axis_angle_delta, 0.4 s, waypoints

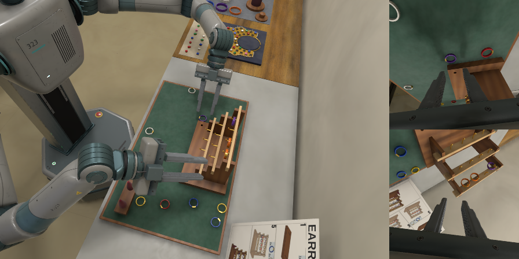R 760 -150 226, 72 55 -42, -15 72 68, 35. L 655 145 75, 13 -56 -82, 98 21 1, 42. Base. Camera 826 -407 828, -19 50 -84, 89 45 7

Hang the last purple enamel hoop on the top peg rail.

right position: 0.0 0.1 0.0; rotation: -0.14 -0.93 -0.33 0.1
left position: -0.4 -0.2 -4.3; rotation: -0.26 0.93 -0.26 1.2
base: 0.0 0.0 0.0
